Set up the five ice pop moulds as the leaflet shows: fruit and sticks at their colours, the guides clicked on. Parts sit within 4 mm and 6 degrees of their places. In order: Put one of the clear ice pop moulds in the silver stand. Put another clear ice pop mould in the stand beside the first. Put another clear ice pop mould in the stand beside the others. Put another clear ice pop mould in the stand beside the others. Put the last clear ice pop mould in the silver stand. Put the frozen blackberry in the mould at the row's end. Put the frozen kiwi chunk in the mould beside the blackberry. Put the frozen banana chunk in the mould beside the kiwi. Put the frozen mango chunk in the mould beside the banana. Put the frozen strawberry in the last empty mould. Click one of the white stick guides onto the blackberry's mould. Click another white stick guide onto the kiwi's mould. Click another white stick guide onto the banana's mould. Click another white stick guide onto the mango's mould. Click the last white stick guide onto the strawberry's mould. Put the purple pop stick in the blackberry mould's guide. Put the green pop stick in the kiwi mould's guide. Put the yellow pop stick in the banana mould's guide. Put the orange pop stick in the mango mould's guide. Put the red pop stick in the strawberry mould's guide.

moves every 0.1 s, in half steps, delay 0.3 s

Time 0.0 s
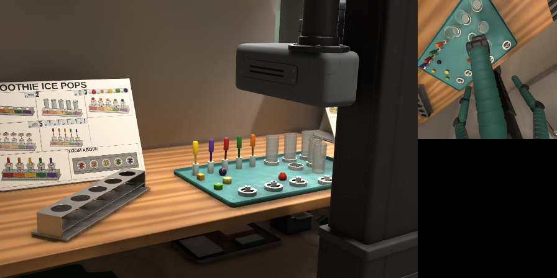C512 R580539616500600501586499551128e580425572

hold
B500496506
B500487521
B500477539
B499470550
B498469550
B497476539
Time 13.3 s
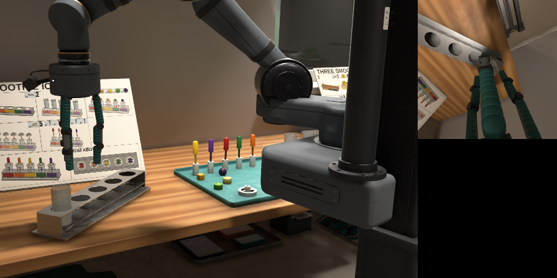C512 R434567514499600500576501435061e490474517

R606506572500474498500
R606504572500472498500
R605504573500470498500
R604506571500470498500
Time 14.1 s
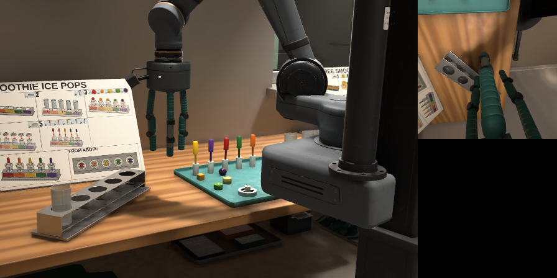C512 R479569546499600500595501470061e526460536

R604504571500468498500
R602504571502468500500
R602506571502468500500
R602506571500468498500
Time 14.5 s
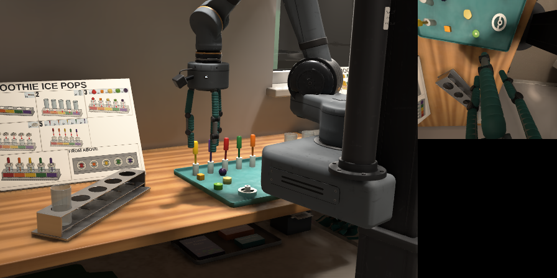C512 R502570562499600499600501493061e542458543

R605506573500470498500
R605506573500470500500e562508531
R603506573502470500500e560510531
R605506573502472500500
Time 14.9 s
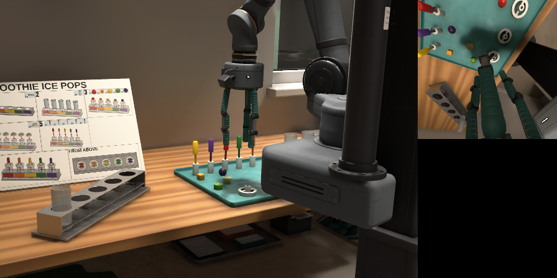C512 R522571576499600500599501514061e556458549

R602506571502474500500
R602506571502474500500
R605506573502474498500
R603506573502476498500
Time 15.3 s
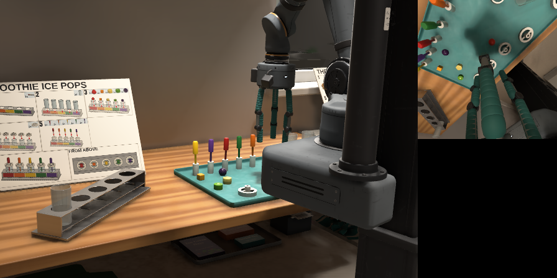C512 R547573595499600499592501538061e569460557

R596504568502480500500
R584504560502484500500
R561504543502490500500
R539502528502494498500
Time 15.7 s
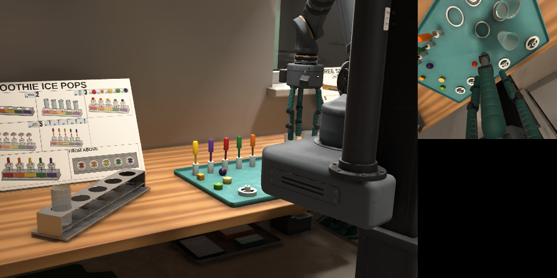C512 R570574610500600499583501555061e580464566

R518500513
hold
R498500500502500500500
R498500500
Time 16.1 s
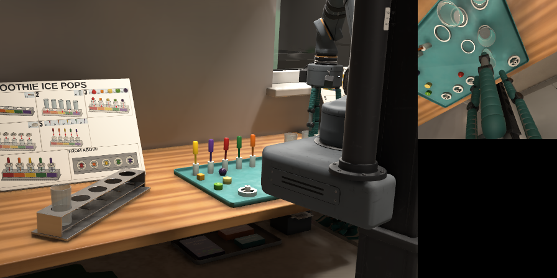C512 R584575620499600499578501562061e587468573

R500502500
R498512498
R496526499
R496542499
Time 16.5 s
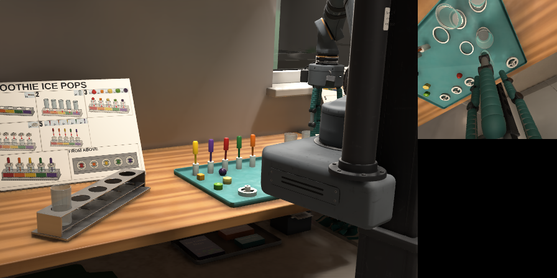C512 R585575621500600500578500562061e587468573

R498550500
R500542500
R502528500502500500473
R502514500
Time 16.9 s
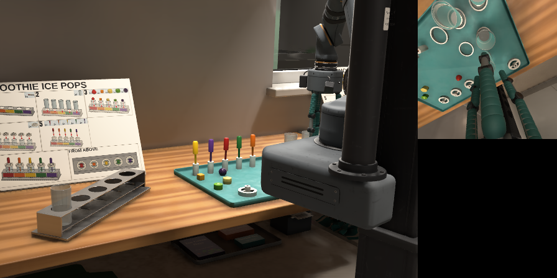C512 R584580621500600500578500562061e587469575

hold
hold
hold
hold
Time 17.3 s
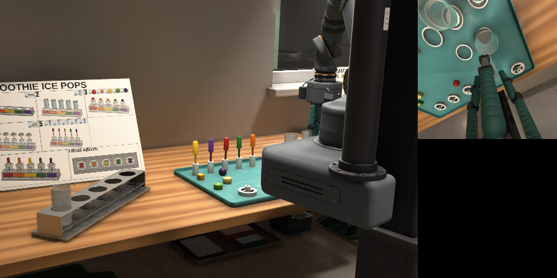C512 R584587621500600500578500563060e586472578

hold
hold
R498498500500500500495
R498482498
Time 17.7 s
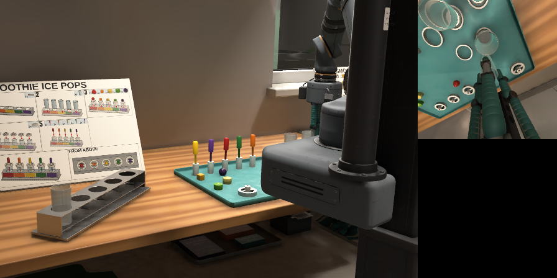C512 R584587621500600500578500563038e586472578

R493464495
R467454481
R436456464
R411466447
R395478437
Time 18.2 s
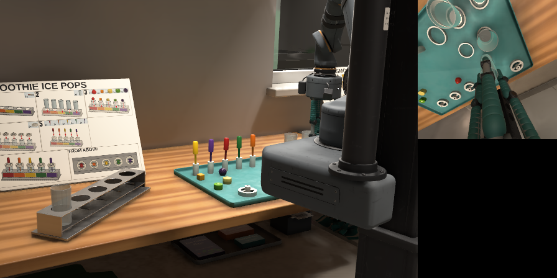C512 R583582620500600501578500562038e586470576

R390488434
R390492434e450488467
R389496434e451492471
R389496434
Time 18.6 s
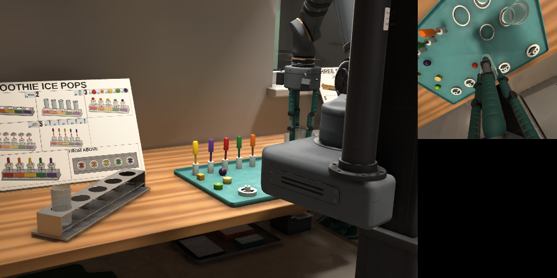C512 R563575608500600502578499563038e577463566

R389496434
R388496432
R389496434498500500500
R390496434
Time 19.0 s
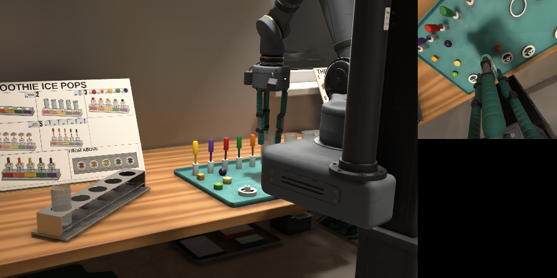C512 R542574595500600501578499562038e565461558

R389496434
R389496434
R390496434
R391496436
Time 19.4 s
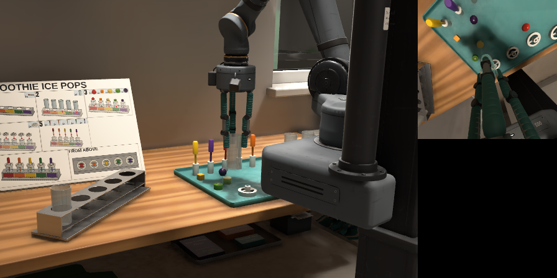C512 R514573578501600501578499562038e551460553

R389496436
R390496434
R389496434
R389496436
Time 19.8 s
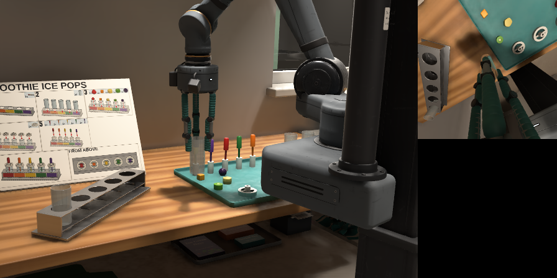C512 R493572566500600500578499562038e535462547

R389496434
R390496434
R389498434
R389498436
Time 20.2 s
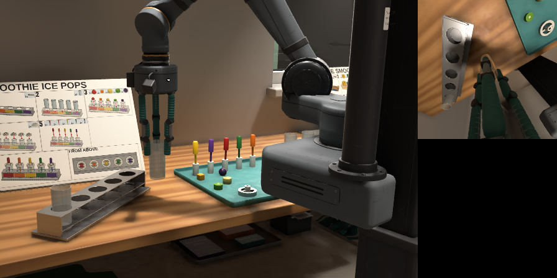C512 R466571549501600500578500562038e517466540

R398496441
R411496447
R433498460
R456500475500498502500
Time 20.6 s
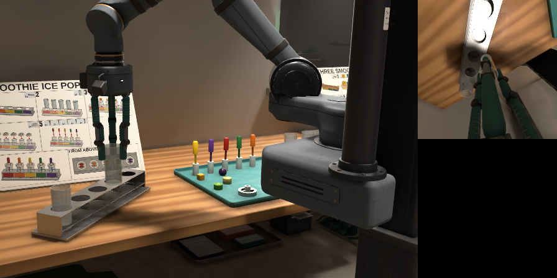C512 R442570535501600500578500562038e498473531

R478500489
hold
hold
hold
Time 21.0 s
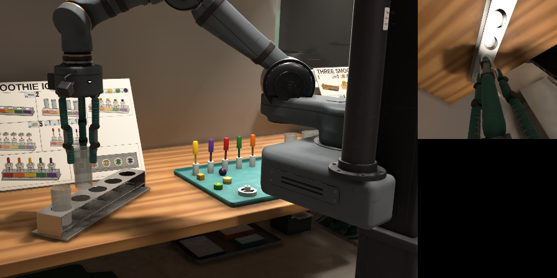C512 R429570527500600500578500563038e486480524

R500506488
R501514478
R501530478e495514493
R500544486
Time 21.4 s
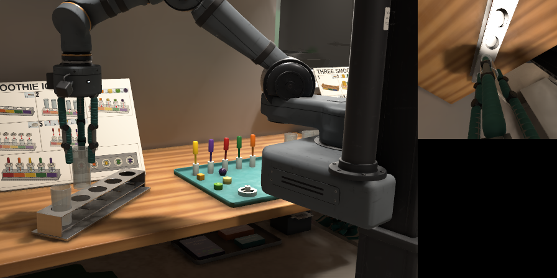C512 R429570527500600500578500563038e486481524

R501552496
R500550498
R500540498
R500528500500500500514
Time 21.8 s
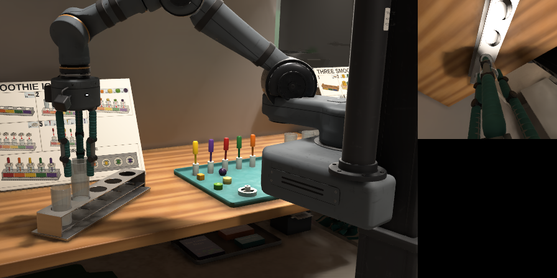C512 R429576523500600500578500563038e485483522

R502516502
hold
hold
hold
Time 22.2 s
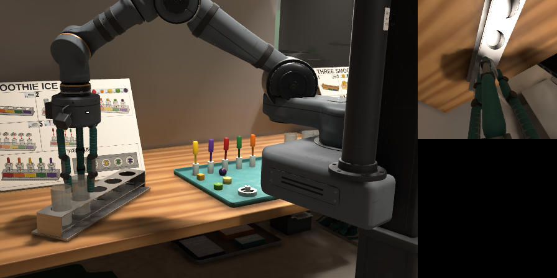C512 R429585522500600500578500563038e482487522

hold
R500496500
R500478500
R500456502500500500509
R505426505
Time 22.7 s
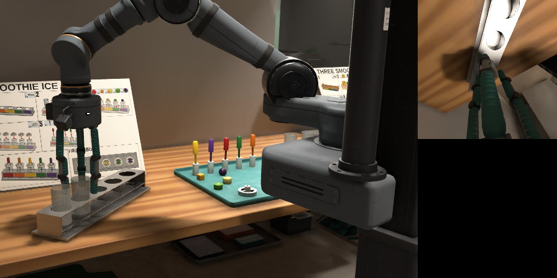C512 R429586522500600500578500563052e483487523

R514408514
R533424527
R550452545
R573482567
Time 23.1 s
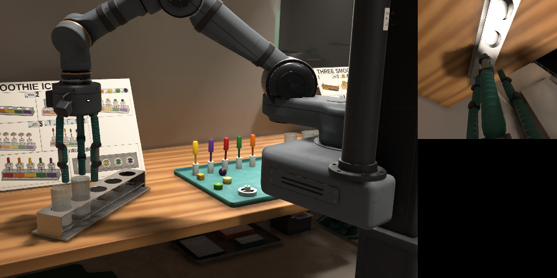C512 R430579523500600500578500563054e485483523

R590500581
R599506588
R599506588
R599508590
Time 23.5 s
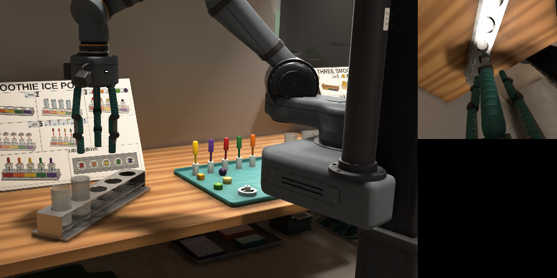C512 R440565533499600500578500563061e496474529

R597508590
R597506590
R599506590
R599508588
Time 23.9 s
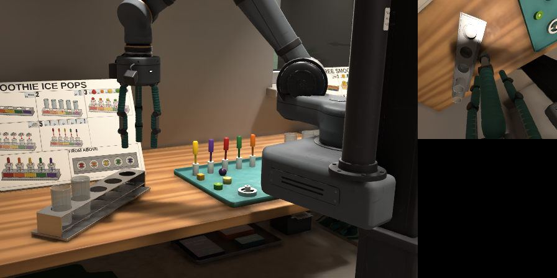C512 R462566552499600500578500563061e513467540

R599508590
R597506588500500500500e566500544
R597506588
R599508590
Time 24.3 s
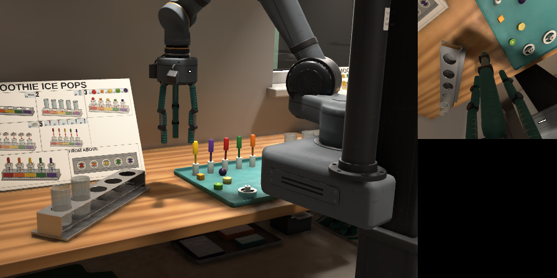C512 R483568572500600500578500563061e528464550

R597508590
R595508588
R599508590
R599508588
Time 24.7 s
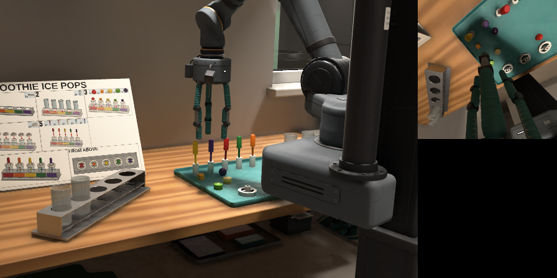C512 R504570592499600500578501563061e542464560

R599508590
R597508590
R597508590
R597508590
